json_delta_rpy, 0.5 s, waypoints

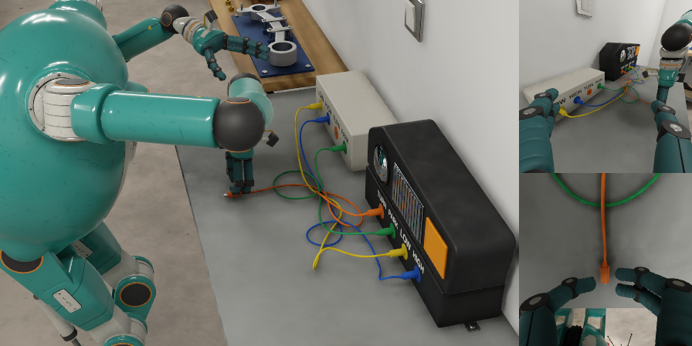R 360 -97 26, -14 -3 -99, 16 -99 0, 24, tips 0 -21 129, 12 20 130, -12 20 131. L 412 195 177, 64 -74 -22, -76 -65 -2, 126, tips 0 75 145, 12 -74 147, -12 -74 147. Base. Camera 278 -1656 1097, 7 83 -55, 99 -11 -4

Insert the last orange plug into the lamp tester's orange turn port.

{"right": {"position": {"x": -0.5, "y": -0.1, "z": -24.3}, "rotation": {"roll": 0.1, "pitch": -0.1, "yaw": -0.5}, "grip": 0.10, "thumb": {"thumb_x": 0.0, "thumb_y": 5.7, "thumb_z": 0.0}, "index": {"index_x": 0.0, "index_y": -6.5, "index_z": 0.0}, "middle": {"middle_x": 0.0, "middle_y": -6.5, "middle_z": 0.0}}, "left": {"position": {"x": 0.2, "y": -0.1, "z": 0.0}}, "base": {"forward": 0.2, "left": 0.0, "turn_left": 0.0}}
